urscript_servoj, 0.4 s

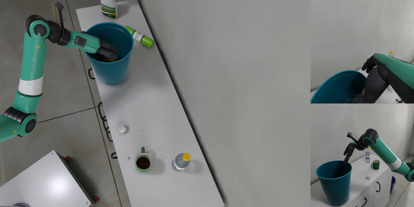R joints -27 30 108 -43 -101 82, 729 166 340, 53 17 -83, 38 -92 6, 95, tips 22 0 153, 30 116 155, 6 116 155. Camera 434 -419 1161, 33 26 -91, 75 -65 9
servoj([-0.4700, 0.5153, 1.8800, -0.7524, -1.7680, 1.4349])
rq_move(50)
set_thumb([0.022, 0.000, 0.153])
set_index([0.030, 0.116, 0.155])
set_middle([0.006, 0.116, 0.155])

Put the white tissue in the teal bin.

servoj([-0.4594, 0.2944, 2.0833, -0.8294, -1.7722, 1.6948])
rq_move(51)
set_middle([0.006, 0.116, 0.154])
